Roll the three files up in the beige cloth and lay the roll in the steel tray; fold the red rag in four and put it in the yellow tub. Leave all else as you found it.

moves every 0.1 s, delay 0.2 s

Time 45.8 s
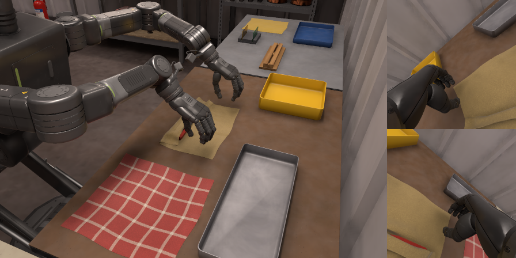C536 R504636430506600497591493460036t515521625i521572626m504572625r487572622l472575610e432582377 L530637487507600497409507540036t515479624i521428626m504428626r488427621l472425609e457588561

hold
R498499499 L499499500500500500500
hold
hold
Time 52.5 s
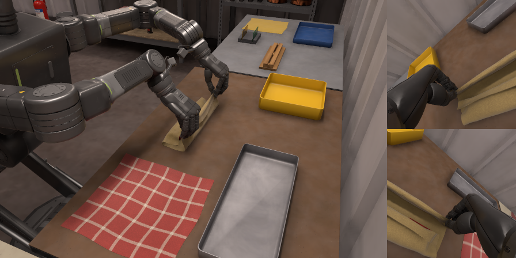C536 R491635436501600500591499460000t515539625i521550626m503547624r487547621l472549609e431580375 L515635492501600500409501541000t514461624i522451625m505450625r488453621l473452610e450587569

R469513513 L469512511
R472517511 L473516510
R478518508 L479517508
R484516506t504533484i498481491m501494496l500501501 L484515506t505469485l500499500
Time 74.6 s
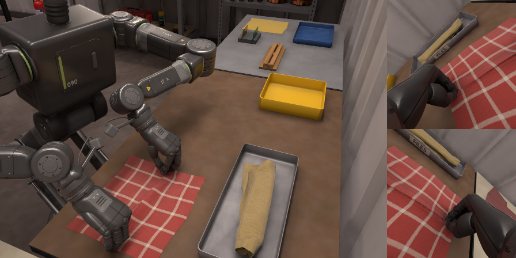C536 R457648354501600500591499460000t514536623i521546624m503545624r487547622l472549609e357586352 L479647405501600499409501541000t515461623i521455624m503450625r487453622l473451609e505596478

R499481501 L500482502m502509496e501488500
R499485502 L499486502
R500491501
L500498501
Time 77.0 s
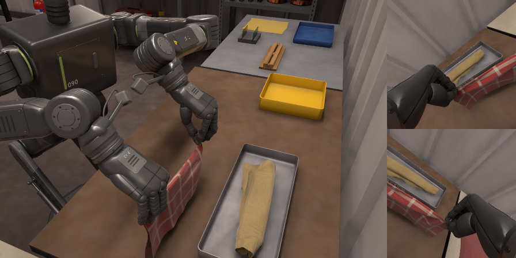C536 R479615345506600498591493460000t514537623i521547624m503545624r487547622l472549609e373575352 L501615395506600497409507541000t515460623i521454624m503450626r487453622l473451609e506578480

R460520519 L459520519499500498500e497508494
R458516520499500498500 L458516520499500498500e494493492
R459515519 L460515519499500498500e492483490
R462518518500500499500 L463518518e491488488
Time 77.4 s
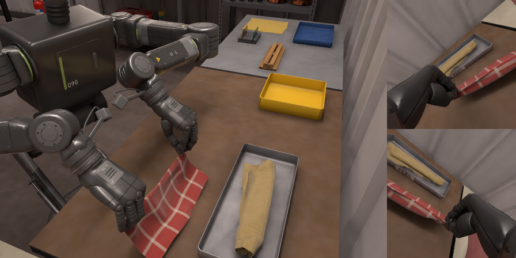C536 R466625350509600497591490459000t514537623i521547624m503545624r487547622l472549609e361579352 L489625400508600495409510541000t515460623i521454624m503450626r487453622l473451609e506582479

R468523515500500499500 L468523515500500499500e491502486
R473525513 L473525513e490504485
R476527512500500499500 L476527512500500499500e489501485
R479525510 L479525510e490504486
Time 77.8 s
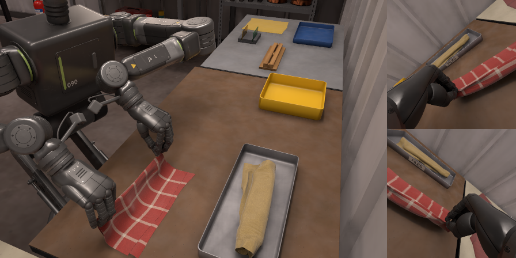C536 R450634357512599496591487460000t514537623i521547624m503545624r487547622l472549609e343585355 L472634408511599494409513540000t515460623i521454624m503450626r487453622l473451609e502579473

R483522508 L483522508499500499500e491509488
R488518506500500499500t504527488i498484492 L488518506t504474488i497515492
R495508504t503517494i499494497m501500499r499507501l499506501 L494508504t502484493i499505497m501502497r500494501l498494501
Rt502498500i500512502m501515502r499515501l498515501 Lt501504499i500487502m501487500r499485501l497483501
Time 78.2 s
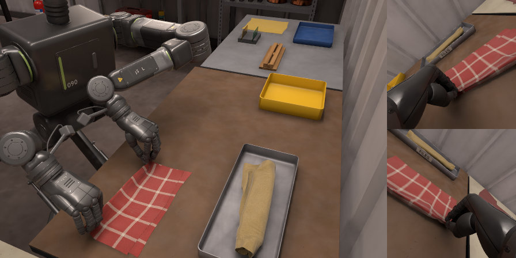C536 R442643360513599496590487459000t514537623i521547624m503545624r487547622l472549609e337587357 L465643411512599493410514540000t515460623i521454624m503450626r487453622l473451609e499581469

R500498501t501484501i500523501m499525502r500524500l499522501 Lt500519501i499478501m501481501r500477500l499477500
Rt501481502i499524500m501520501r500520500l501520499 Lt500524502i500479501m501484500r500483500l501481499
Rt500485501m501512499r501510499l502512499 Lt500517502i499480499m500487500r501492499
Rt500495500i500507500m501506499r501504499 Li499491499m500494499r501494499l501495499
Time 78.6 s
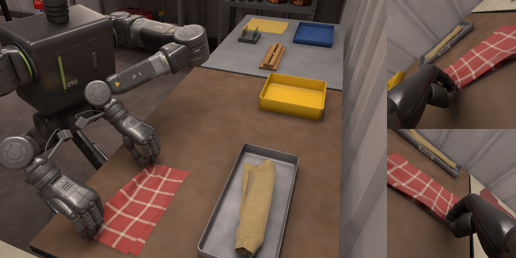C536 R441645361514599496590486460019t515530624i521563626m503564626r487566623l470567611e336588358 L464645412512599493410514540017t515469623i521438626m504435626r487435622l471431610e498582468

Lt500501500i499497500
Li500501500m500499500
Ri500499500
Li500501500
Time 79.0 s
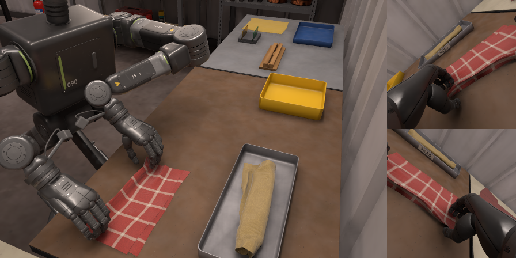C536 R441645361514599496590486459038t515520624i521574626m504573625r488573622l472575610e336588358 L464645412512599493410514540039t515480624i521425625m504427625r488427621l472424609e498582468

hold
L500496501t500503500i500498500m500497500r500497500l501497500
L500485499
R500496502 L500474496500501500500t500502500i500498500l500498500e498480500
R500486502 L500476494501507500500e500476504
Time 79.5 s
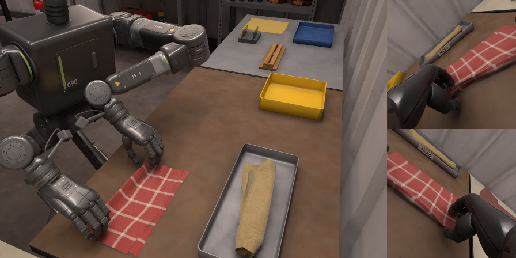C536 R441645361514599496590486459038t515520624i521573626m504573625r488574622l472575610e336588358 L464645411512599493410514540040t515481624i521426625m504426625r488425621l472423609e498582468

R499474500 L500485493501514500500e503481508
R497461497 L500493493501519501500
R494457493 L500497492502520501500
R490465488 L501497491502520500500
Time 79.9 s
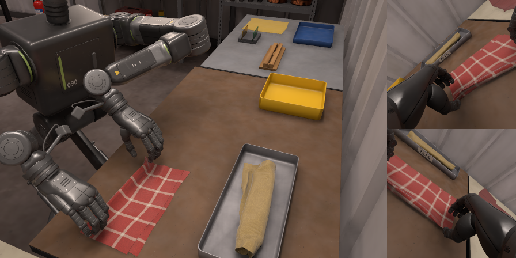C536 R441641361514599496590486459038t515520624i521573626m504573625r488574622l472575610e335587358 L464637409512599493414514548043t515482624i521424625m504424625r488423621l472421609e499575470

R488479485 L500498489501519500500
R491491489 L500499489501519501500
L500499489502519501500
L501499489502520501500e506498510
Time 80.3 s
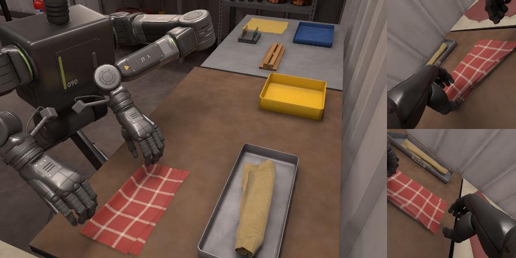C536 R437627356514599496590486459038t515520624i521573626m504573625r488574622l472575610e330586361 L464636404509599493433511573043t515482624i521424625m504424625r488423621l472421609e503574476

L501499489501519501500
L500499489501519501500
L500499489501519501500
L500499488502520501500
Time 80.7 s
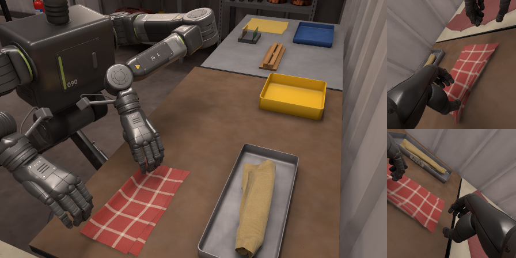C536 R437627355514599496590486460038t515520624i521573626m504573625r488574622l472575610e330586361 L464637399506600494455508589043t515482624i521424625m504424625r488423621l472421609e505574480

L500500489502519501500
L500499489501519500500e502500503
L500499489501520500500e500500500
L501499489501520500500e499501498
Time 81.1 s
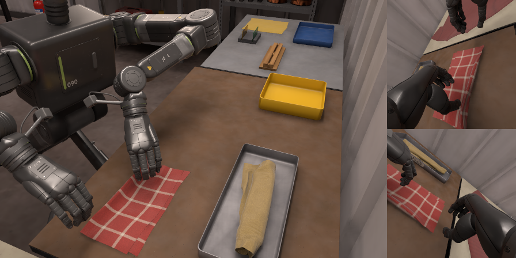C536 R437627355514599496590486460038t515520624i521573626m504573625r488574622l472575610e329586361 L464637395503600495477505597043t515482624i521424625m504424625r488423621l472421609e507575481

L500499488502520501500e499503497
L500499489502519501500e498504495
L500499488501519501500e497506493
L500499489501519500500
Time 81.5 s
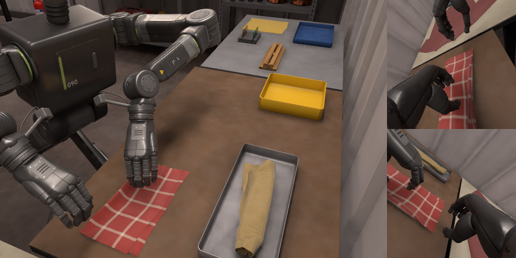C536 R437627355514599496590486459038t515520624i521573626m504573625r488574622l472575610e330586361 L464637389501600497507502600043t515482624i521424625m504424625r488423621l472421609e506575481

L500499489501519500500
L500499491501516501500
L500499494501512501500
L500499497500508500500
